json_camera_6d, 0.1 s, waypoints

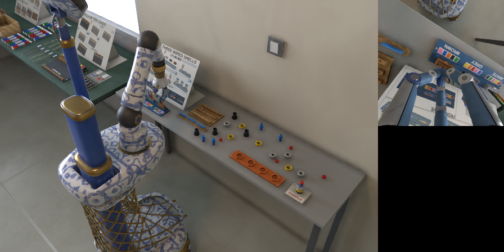R -152 -160 2069, 5 76 65, -70 -44 56, 0, tips 0 -8 146, 6 3 146, -6 3 146. Base. Camera 2099, -4 -75 -66
{"arm": {"position": [-0.152, -0.160, 2.069], "rotation": [-0.711, 0.479, -0.514, -0.702, -0.436, 0.563], "gripper": 0.000, "thumb": [0.000, -0.008, 0.146], "index": [0.006, 0.003, 0.146], "middle": [-0.006, 0.003, 0.146]}, "base": [0.000, 0.000, 0.000]}

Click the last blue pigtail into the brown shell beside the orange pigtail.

{"arm": {"position": [-0.151, -0.157, 2.074], "rotation": [-0.711, 0.485, -0.509, -0.702, -0.444, 0.557], "gripper": 0.000, "thumb": [0.000, -0.001, 0.142], "index": [-0.003, -0.003, 0.140], "middle": [0.003, -0.003, 0.140]}, "base": [0.000, 0.000, 0.000]}
